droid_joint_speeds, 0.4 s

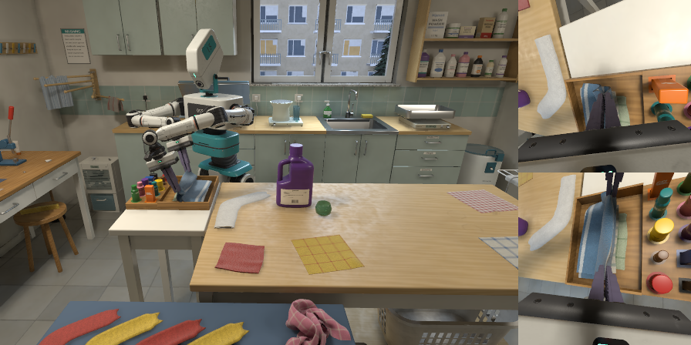R joints 83 18 -87 117 -108 68 -106, 359 99 91, 13 46 -88, 47 -81 -35, 4. L joints 101 16 -117 60 -75 96 73, 539 220 83, -20 30 -94, 52 -78 -35, 4. Torso joints 376. Base. Camera 1385 1277 681, -76 -54 -37, -58 82 0

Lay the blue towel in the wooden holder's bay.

[-0.07, 0.12, -0.05, -0.01, -0.04, -0.08, -0.12, 0.99, -0.12, -0.17, 0.00, -0.25, -0.02, -0.03, -0.06, 0.98, 0.000, 0.000, 0.000, 0.000]
